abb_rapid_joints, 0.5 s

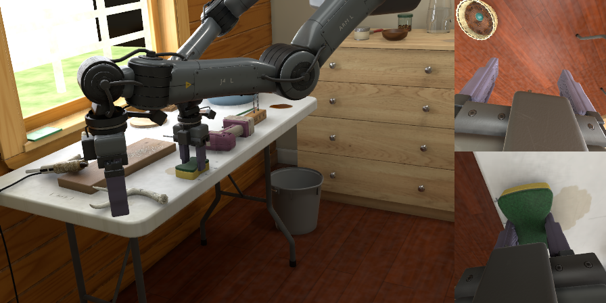R joints 49 34 -83 83 -67 -30 84, 425 -190 766, 1 0 -100, 73 -68 0, 43. L joints 45 10 12 56 -9 -102 -7, 645 400 962, 0 0 -100, 0 -100 0, 94. Torso joints 659. Base. Camera 633 1309 1362, -19 -92 -35, -97 23 -7
T_ROB_R: MoveAbsJ [49.5,34.4,-83.1,83.4,-67.1,-30.3,83.8], vmax, fine, tool0;
T_ROB_R: g_MoveTo 43.4;
T_ROB_L: MoveAbsJ [44.8,10.1,12.5,56.1,-8.7,-101.9,-7.4], vmax, fine, tool0;
T_ROB_L: g_MoveTo 94.0;
Set_torso [659.0];
Set_base [0.0,0.0,0.0];

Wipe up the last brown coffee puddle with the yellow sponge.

T_ROB_R: MoveAbsJ [52.8,35.5,-83.3,72.6,-64.8,-23.1,73.2], vmax, fine, tool0;
T_ROB_R: g_MoveTo 41.4;
Set_base [-0.1,-0.2,0.0];
